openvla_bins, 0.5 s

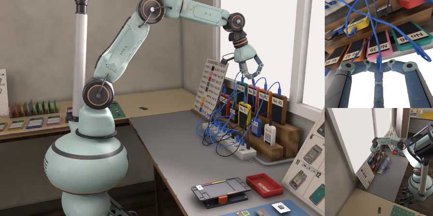R 391 -130 1276, 40 88 26, 51 -45 73, 0, tips 0 -7 132, 7 5 132, -6 3 131. Base. Camera 515, -4 -96 -29

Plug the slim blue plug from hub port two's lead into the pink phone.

130 132 129 130 128 127 15 128 129 127 126 127 125 130 127 125 128 128 128
